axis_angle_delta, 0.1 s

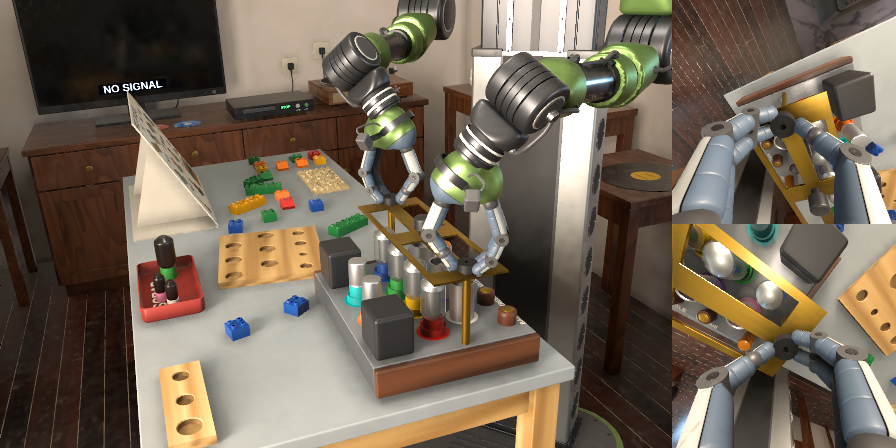R 263 -144 180, -1 -1 -100, -4 -100 1, 17, tips 0 -18 143, 12 17 146, -12 16 146. L 458 66 179, 0 1 -100, 35 -94 -2, 18, tips 0 19 144, 12 -15 146, -12 -17 146. Base. Camera 1224 350 570, -78 -50 -38, -52 85 -6

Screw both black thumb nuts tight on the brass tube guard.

right position: 0.1 0.0 0.1; rotation: 0.00 -0.01 -1.00 36.0; gripper: 0.2; thumb: 0.0 1.0 -0.3; index: 0.0 -1.1 -0.4; middle: 0.0 -1.2 -0.4
left position: -0.1 0.0 0.0; rotation: -0.02 0.01 -1.00 36.0; gripper: 0.3; thumb: 0.0 -1.3 -0.5; index: 0.0 1.2 -0.5; middle: 0.0 1.2 -0.4
base: 0.0 0.0 0.0
